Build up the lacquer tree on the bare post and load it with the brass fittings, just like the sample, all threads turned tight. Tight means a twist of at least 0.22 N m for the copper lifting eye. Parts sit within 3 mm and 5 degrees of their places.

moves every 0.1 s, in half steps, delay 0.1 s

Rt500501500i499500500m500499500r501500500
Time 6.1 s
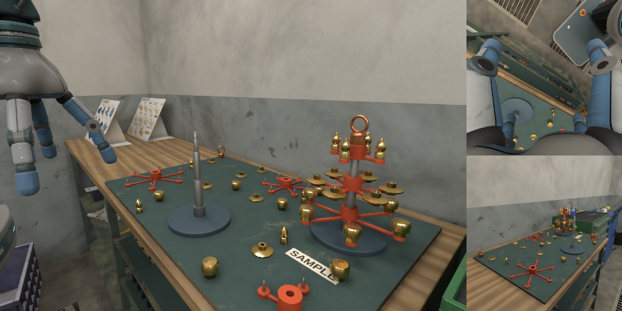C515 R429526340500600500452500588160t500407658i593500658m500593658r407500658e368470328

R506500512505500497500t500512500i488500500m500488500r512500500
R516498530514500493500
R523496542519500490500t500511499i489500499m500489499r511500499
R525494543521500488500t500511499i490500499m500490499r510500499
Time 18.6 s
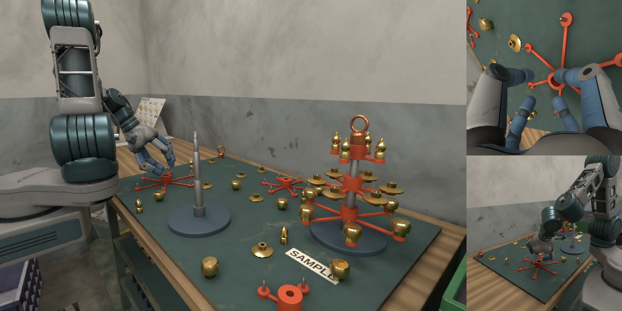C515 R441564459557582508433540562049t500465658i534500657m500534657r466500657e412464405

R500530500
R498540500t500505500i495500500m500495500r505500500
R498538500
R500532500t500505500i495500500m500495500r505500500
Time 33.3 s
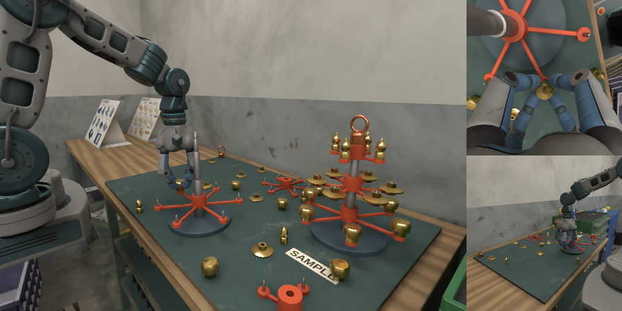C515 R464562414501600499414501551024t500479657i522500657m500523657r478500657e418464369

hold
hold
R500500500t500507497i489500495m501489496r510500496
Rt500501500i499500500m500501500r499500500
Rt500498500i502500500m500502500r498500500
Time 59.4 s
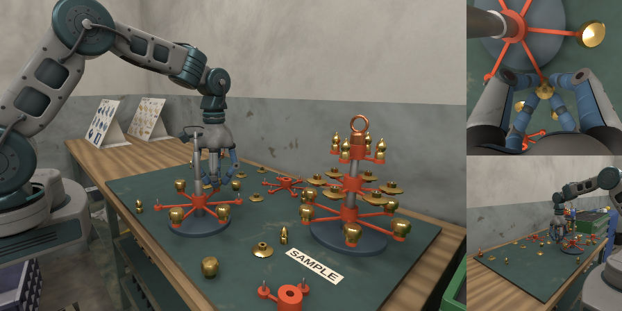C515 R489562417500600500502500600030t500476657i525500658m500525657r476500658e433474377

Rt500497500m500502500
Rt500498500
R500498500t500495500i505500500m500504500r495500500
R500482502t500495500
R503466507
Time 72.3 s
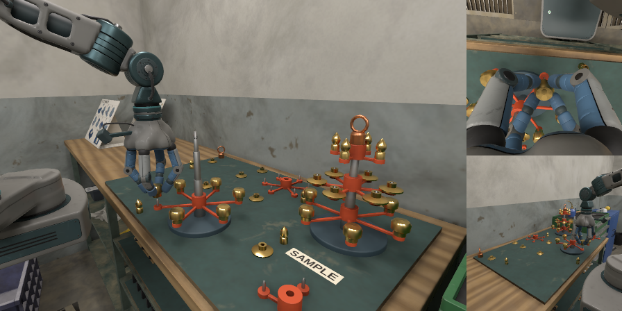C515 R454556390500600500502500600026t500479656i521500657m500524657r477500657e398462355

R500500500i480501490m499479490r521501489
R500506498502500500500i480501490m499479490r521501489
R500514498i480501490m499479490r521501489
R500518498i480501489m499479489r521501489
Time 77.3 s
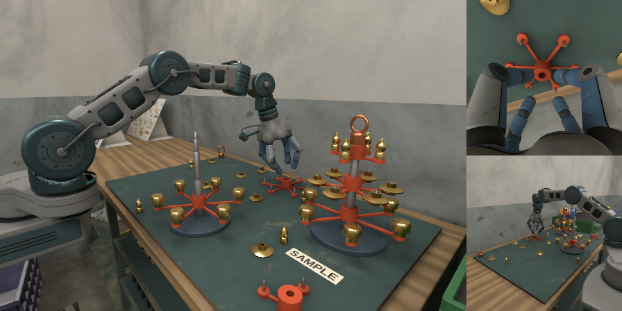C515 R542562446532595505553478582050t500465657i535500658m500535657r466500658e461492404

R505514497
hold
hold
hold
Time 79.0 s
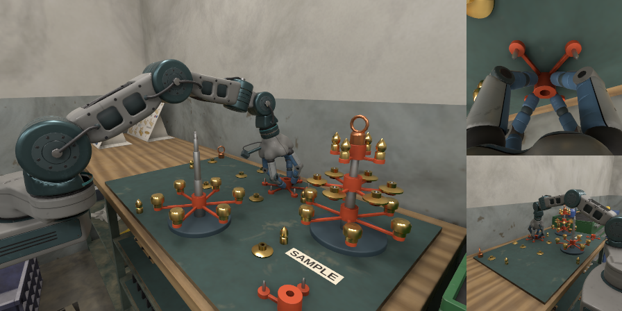C515 R544574446534594505554476580035t500474657i527500658m500528657r474500658e463496404

Rt500504500m500501500r500500499
Rt500503499i493500498m500494498r507500497
Rt500510495i481500492m500481491r520500491
Rt500518490i470500484m500470483r531500483
Rt500520489i468500482m500468481r533500481
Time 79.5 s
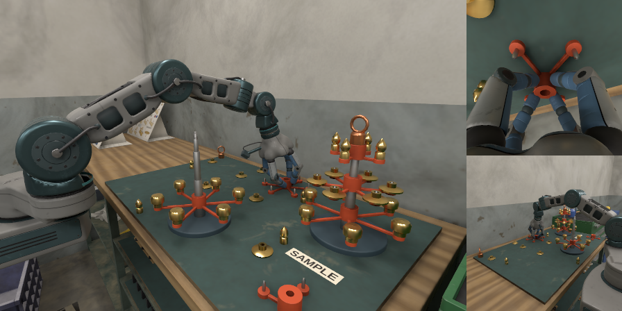C515 R544574445534594505554476580029t500477657i526500657m500525657r477500657e463496404

Rm500469482
hold
R500496500
R496484499r531500481
R489468493498498500500e489492493
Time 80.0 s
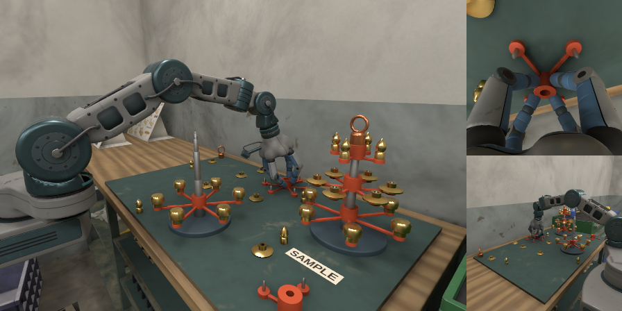C515 R544573445534594505554476580028t500477656i525500657m500525657r478500657e463496404

R473450482e470472477
R456438467500500498500e456454461
R442426458501500496500
R437422455499498494500
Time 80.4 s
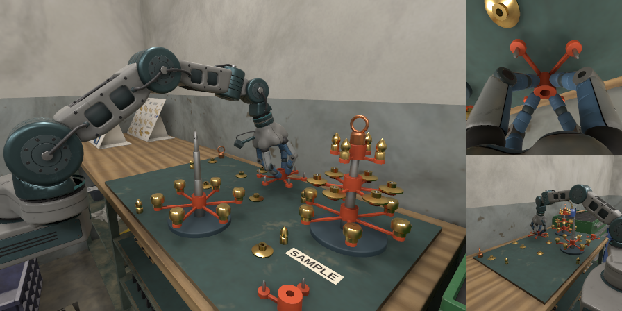C515 R537562441535593505553475581028t500477656i525500657m500525657r478500657e457491399

R435420454499498496500
R437418455501498496500
R440416455
R442414456498500500500
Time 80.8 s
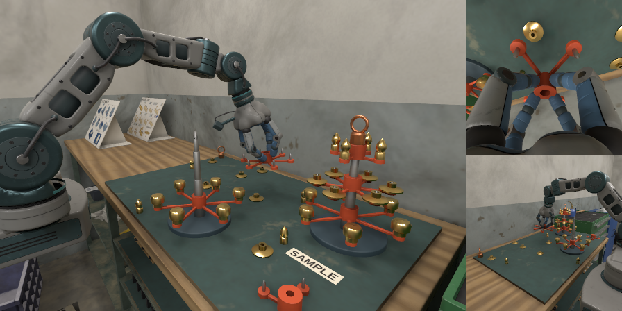C515 R522543429539592507551472582028t500477656i525500657m500525657r478500657e438475384

R444414458
R444412456
R445412454e449472462
R443416454500500502500e453478464
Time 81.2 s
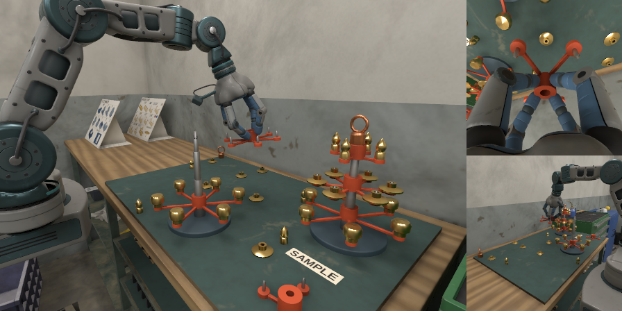C515 R510524420539592506551473582028t500477656i525500657m500525657r478500657e427467375

R437426451499500504500
R431436443499502506500
R425458435498502510500
R421480433499502512500
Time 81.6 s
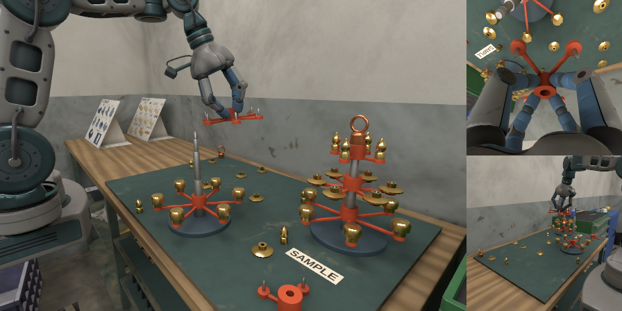C515 R497512410537593506552474582028t500477656i525500657m500525657r478500657e418463369

R427498434499502512500
R434510440497502512500
R451516456498502510500
R469512472498500508500
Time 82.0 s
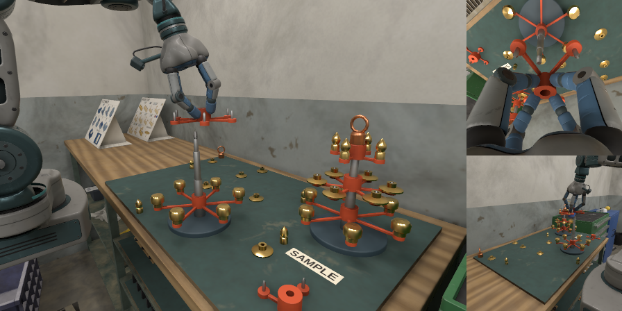C515 R481512396530595504555479581028t500477656i525500657m500525657r478500657e404460356

R485506486
hold
R500500500
hold
R500500498
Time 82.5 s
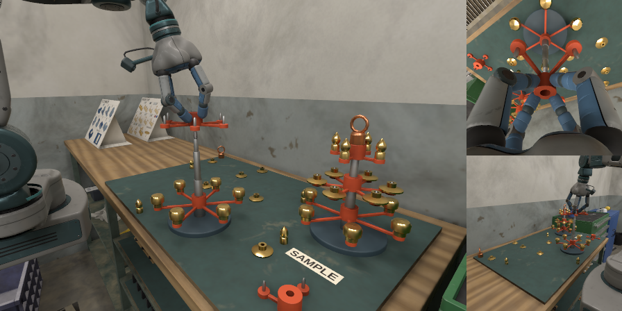C515 R479513394528596504555481581028t500477656i525500657m500525657r478500657e403460354

R500506498502500499500
R498516500505498495500
R496526499
R498532501
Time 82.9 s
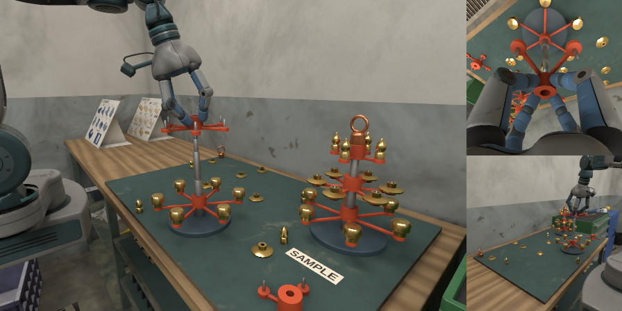C515 R479517393530595506554478581028t500477656i525500657m500525657r478500657e400460352

R500536502t500518490i469500481r530500482
R500534500
R498532500
R500532500
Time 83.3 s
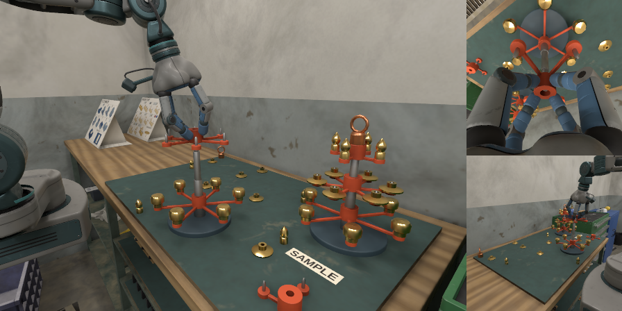C515 R479524394530595506554478581028t500477656i525500657m500525657r478500657e399460352

R500528500
R498522500
R498512500
hold
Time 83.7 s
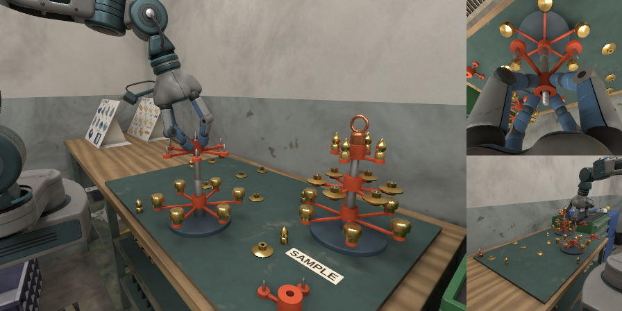C515 R479530394530595506554478582028t500477656i525500657m500525657r478500657e399460352

hold
hold
R500512500
R500526500e496502507
R500544500
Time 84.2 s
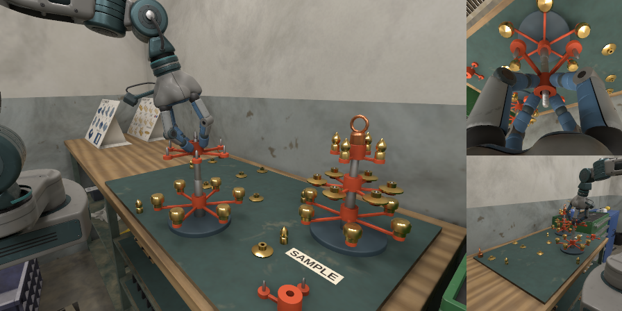C515 R479532394529595506554478582028t500477656i525500657m500525657r478500657e399461353

R498554500
R500554500
R500544500
R498530500t500518491i469501482m499469482r530501483
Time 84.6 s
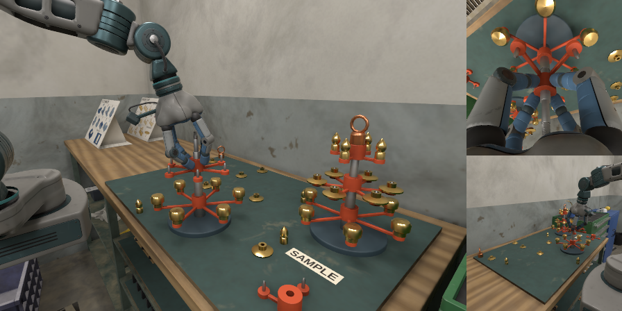C515 R479543394529595506554478581028t500477656i525500657m500525657r478500657e400461354

R500520500
hold
hold
R500500500t500514493i476501487m499476487r523501488
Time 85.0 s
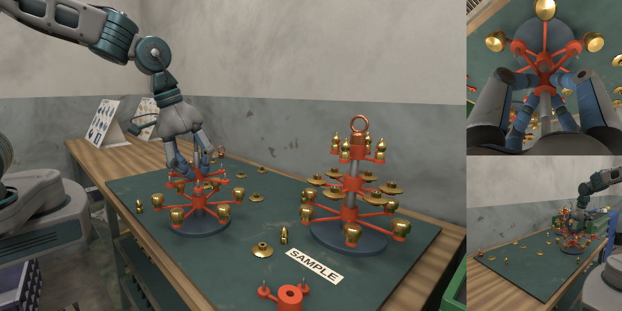C515 R479546394530595506554478581028t500477656i525500657m500525657r478500657e401461355

Rt500505498i491500497m500491497r508500497
Rt500499500i501500500m500501500r499500500
Rt500497500i503500500m500503500r497500500
R500502500t500495500i505500500m500505500r495500500
Rt500494501i506500500m500506500r492500500
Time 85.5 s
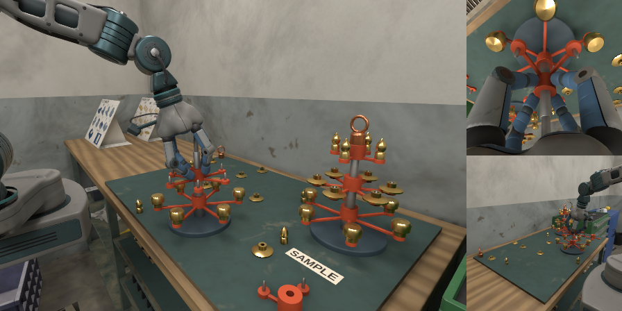C515 R479546394530595507554478581035t500474656i528500657m500528657r474500657e401461355

Rt500495501i507500500m500504500
Rr496500500
R500498500t500496500m500503500r496500500
R496488499
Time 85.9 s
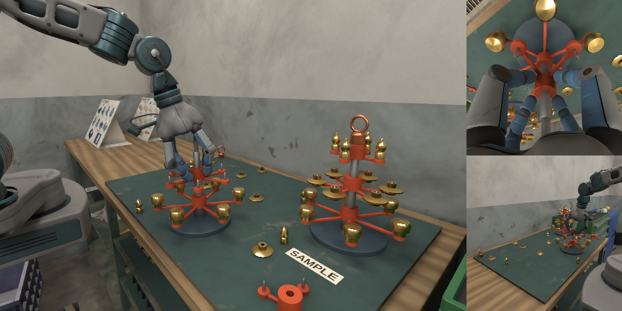C515 R479546394529595506554478581045t500468657i534500657m500532657r468500657e401461355

R494476499
R504466501500500502500
R521464505501502506500t500505500i495500500m500494500r506500500
R555474513501502506500t500511500i489500500m500489500r512500500
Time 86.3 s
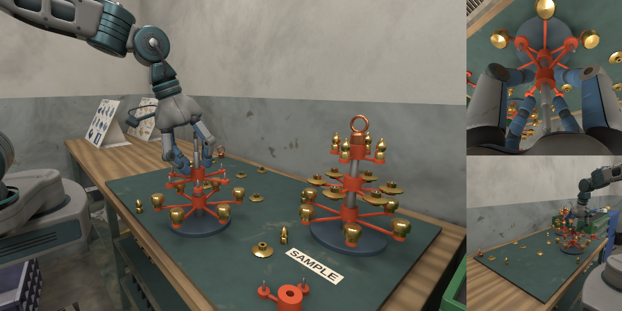C515 R480540394528596507554479581047t500467657i534500657m500533657r466500658e402461355

R582488517499502506500t500511500m500488500r512500500
R600500521t500511500i489500500m500488500r512500500
R608506523500500502500t500504500i491500500m500495500r505500500
R609510527500500502500t500504500i496500500m500495500r505500500
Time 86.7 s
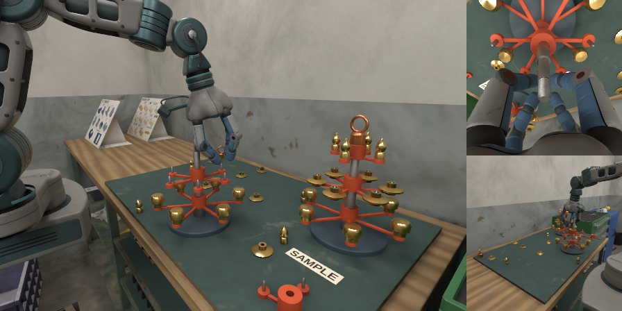C515 R500539398524597506556481581021t500480657i521500657m500520657r480500658e420464363

R608512531500502502500t500503500i496500500r503500500e602540546
R606514539500502502500t500505498i494500497m500492496r509500496
R601516544500502502500t500502500i498500500m500499500r501500500
R596520555t500505498i492500496m500491496r509500496
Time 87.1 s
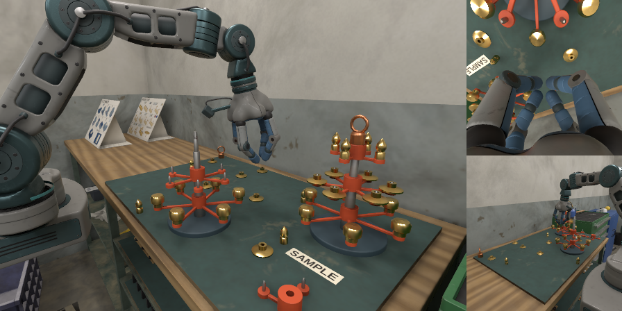C515 R520541404521598505557483580012t500484656i516500656m500515656r485500656e437471371

R588524565500500502500t500498501i503500501m500503501r498500501
R574524579500502502500t500503499i495500498m500495498r506500498
R561528590500502502500t500498501i503500502m500504502r495500502
R541528600500500502500i502500502m500503502r496500502e553550580
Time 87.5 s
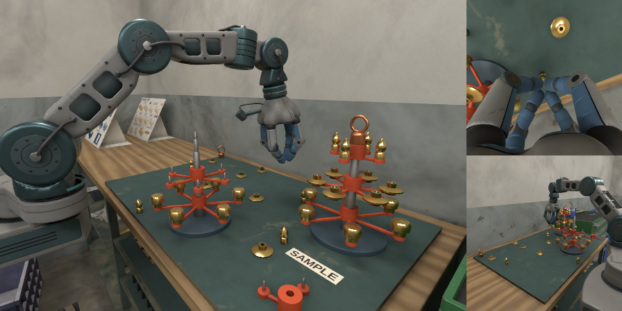C515 R537546419518598505558485580009t500485656i514500655m500513655r488500655e457481385

R525526604500500502500e542548584
R510524607500500502500
R497524610498500501500t500499501
R487520610498500501500
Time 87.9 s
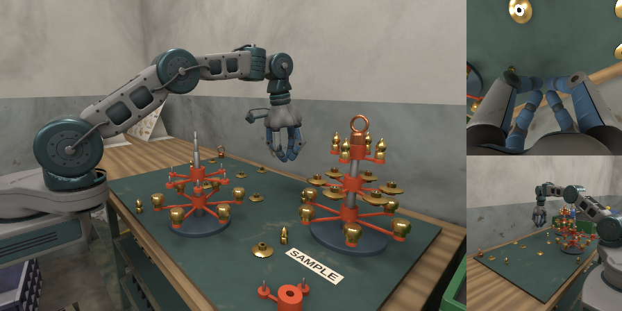C515 R541553445515599504559488580014t500483657i516500657m500516657r484500657e468492408

R479518610499500504500
R473518607
R468518603498498501500
R466522603497498503500
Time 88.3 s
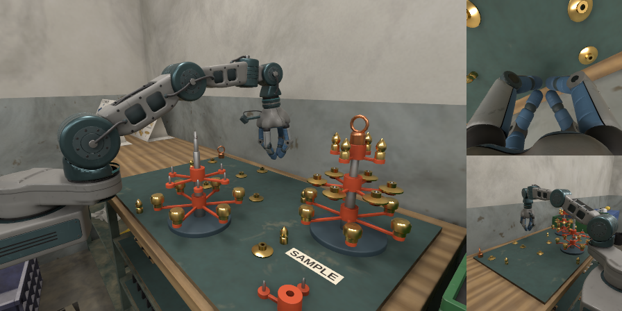C515 R537556465513599503559490580015t500483658i516500657m500517657r483500657e469496422

R467530599499500504500
R473544580499500506500
R481548557499500506500
R490544537499500504500
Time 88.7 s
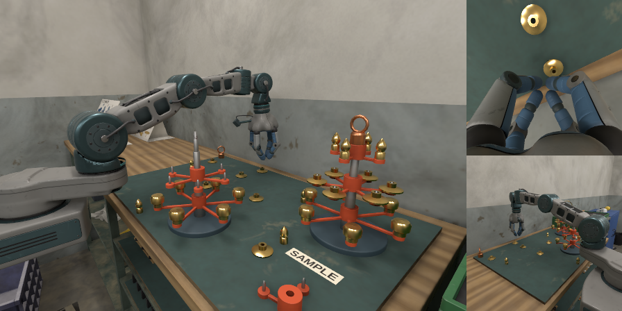C515 R530564484509600502559493581015t500483658i516500657m500517657r483500657e467502439

R496532516499500504500e505534515
R500516500e505524503
hold
R500500500
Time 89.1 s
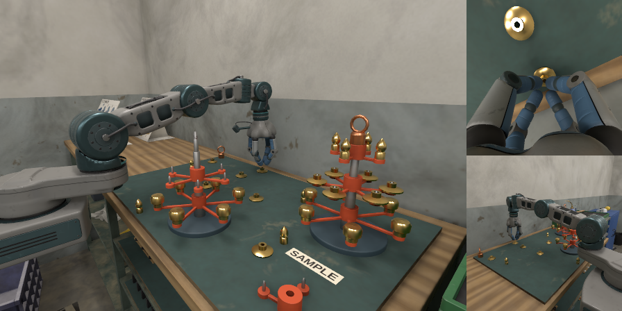C515 R529570487506600501559495581015t500483658i516500657m500517657r483500657e467509444

hold
hold
R500506502
R500514502
R500520502
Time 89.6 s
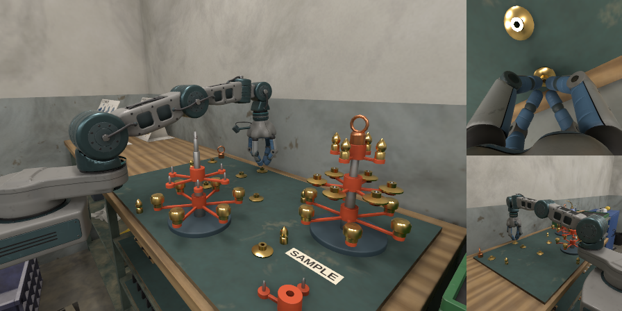C515 R529570487506600501559495581015t500483658i516500657m500517657r483500657e467510444

R500520500
R500518500
R500512500
R496506499
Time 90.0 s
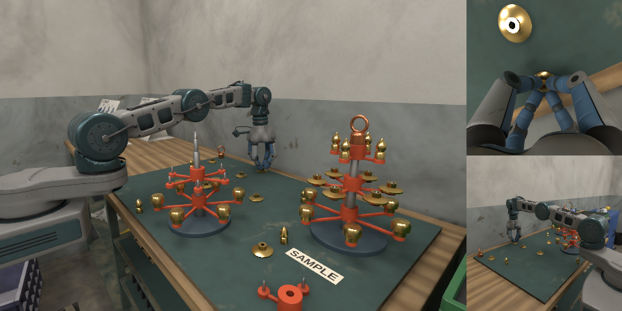C515 R529574487507600501559495581015t500483658i516500657m500517657r483500657e468513443

R490504498i501500500
R482502496
R474500496
R472500496
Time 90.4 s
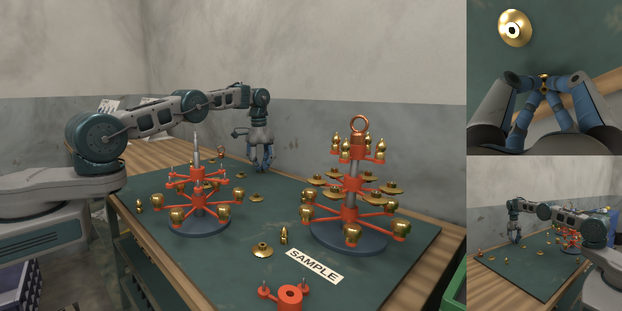C515 R526575487507600501559495581015t500483658i517500657m500517658r483500658e467513439

R472500496
R478500497
R486500499r501500499
R492500500
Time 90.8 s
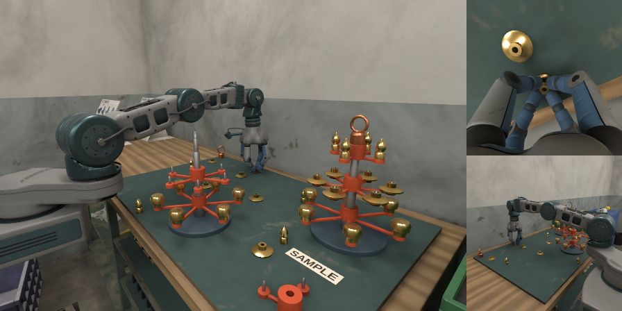C515 R521575486507600501559495581016t500483658i517500657m500517658r482500658e465512436

hold
hold
hold
R502480500
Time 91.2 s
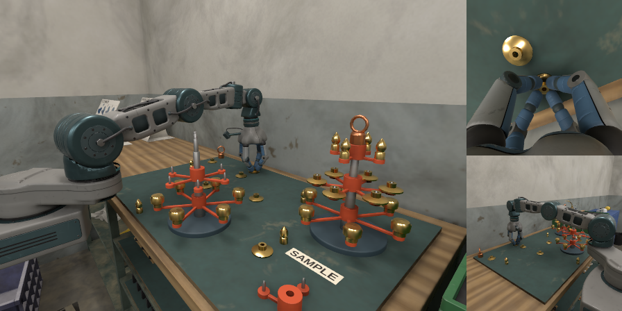C515 R520575486507600501559495581016t500483658i517500657m500517658r483500657e464512436

R502464500500502502500
R504466501499506504500
R506478499499510506500r499500500
R506496501498506508500
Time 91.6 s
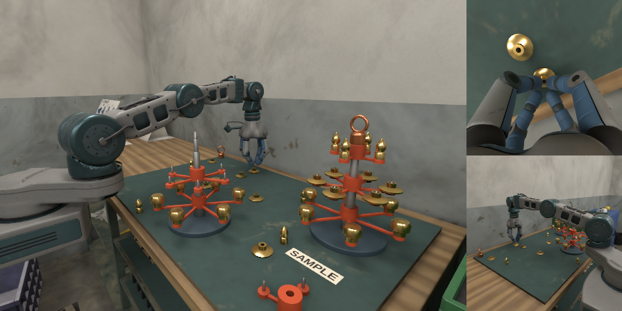C515 R521569486504600501562497578015t500483658i517500657m500517658r483500657e465509438

R502508500498500508500
hold
hold
hold
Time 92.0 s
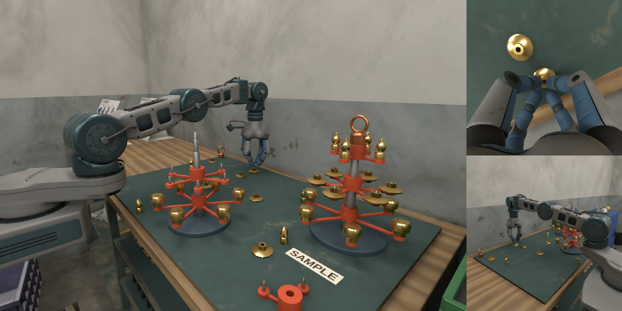C515 R521570486500600500562500578015t500483658i517500657m500517658r482500657e467512440

hold
R500508500
R498516500
R498522501501500502500
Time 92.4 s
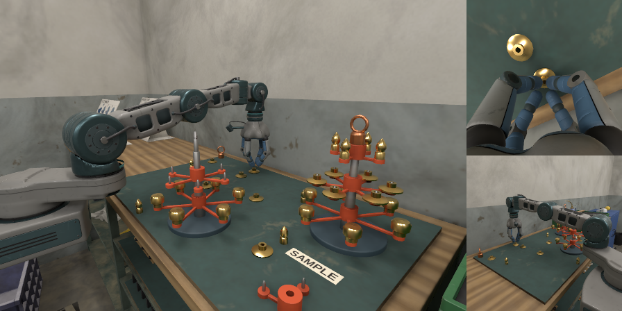C515 R521571486500600500562500578015t500483658i517500657m500517658r482500657e467513440

R498524500
R500520500500500500500
R500512500
R500506500
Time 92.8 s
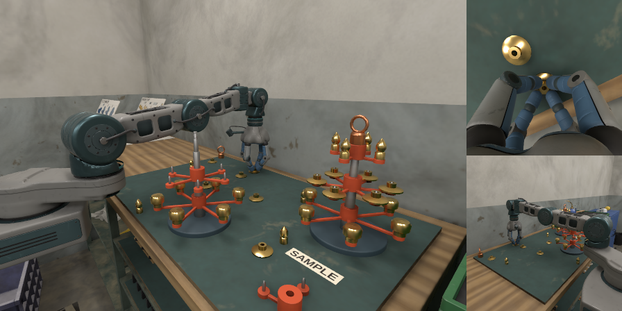C515 R521575486500600500562500578015t500483658i517500657m500517658r482500657e468519439

hold
Rt500500499
Rt500501499i495500500m500495500r504500500
Rt500501500m500499500
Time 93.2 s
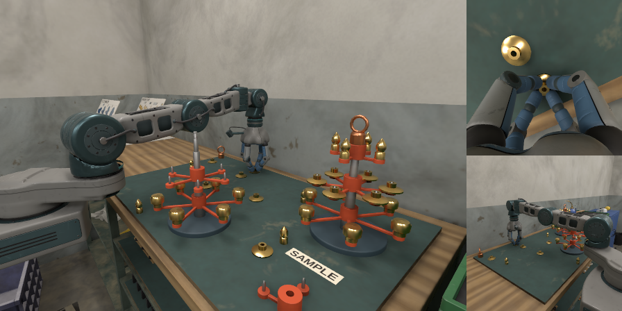C515 R521575486500600500562500578015t500483657i518500657m500517658r482500657e468520439

Rt500500501i501500500r502500500
R500502500t500503498i496500497m500495497r504500497
Rt500506497i491500495m500490495r508500495
Rt500508496i487500494m500487494r511500494
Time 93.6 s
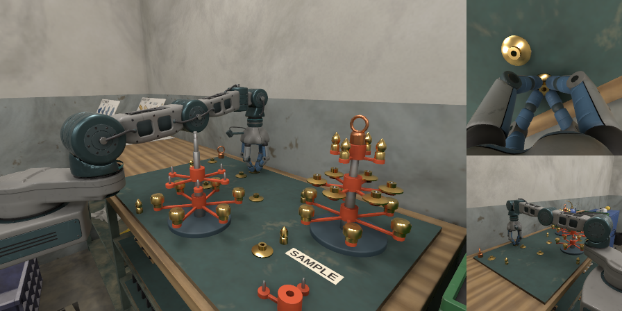C515 R521575486500600500562500578014t500483657i516500657m500516657r484500657e468520439

hold
Ri489500495
hold
hold
R500492500
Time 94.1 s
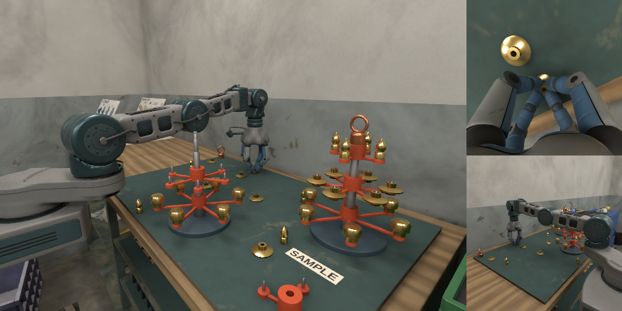C515 R521576486500600500562500578011t500484657i515500657m500514657r484500657e468520439

R499482498
R496472493500502498500
R489464485501504496500
R480454473501504494500
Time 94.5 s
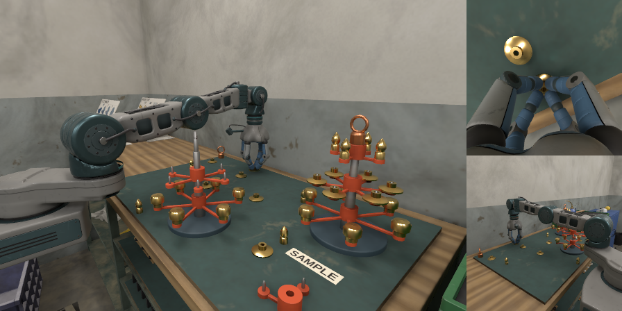C515 R520571485501600500563499578011t500484657i515500657m500515657r484500657e466513437

R472448461502502490500e465432449
R463438448503502486500e449428435
R456432441502502484500
R451428435502500484500
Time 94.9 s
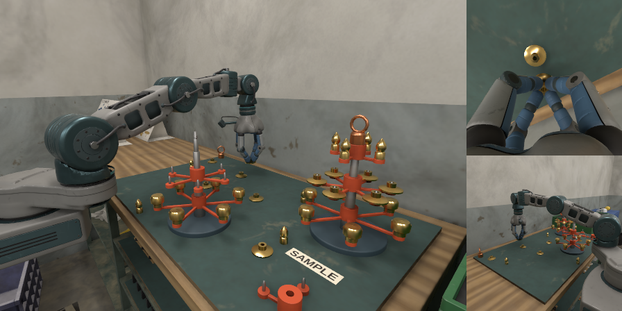C515 R514560476510600502564492576011t500484657i515500657m500514657r484500657e456498423

R447430435501500486500
R444432432501500488500
R440434431501500488500
R436440432502502490500e427446424
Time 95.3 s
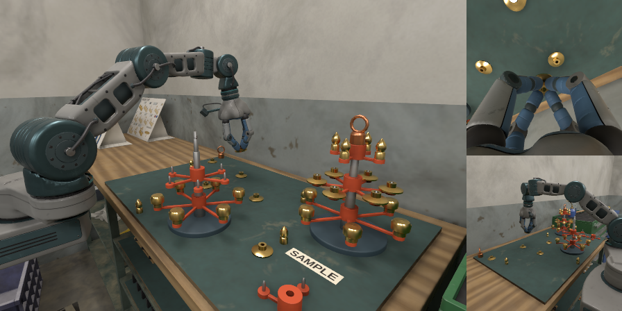C515 R505547464520598504563484576011t500484657i515500657m500514657r484500657e445486410

R434444431502502492500e427456426
R429452432499502494500
R425458433
R423466433500502500500
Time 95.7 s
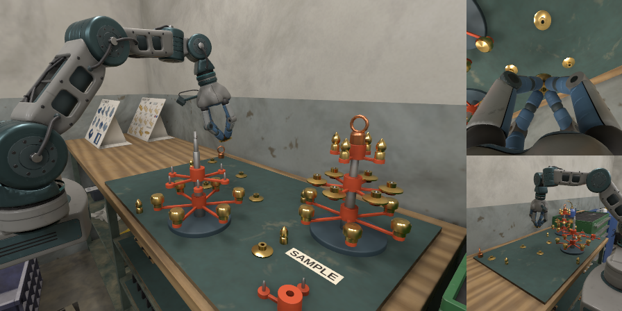C515 R489533447528596505563478575011t500484657i515500657m500514657r484500657e424473389

R424472429501502504500
R428480422498502510500e442464423
R435488415497504514500e455462420
R447498408498504518500e462470424
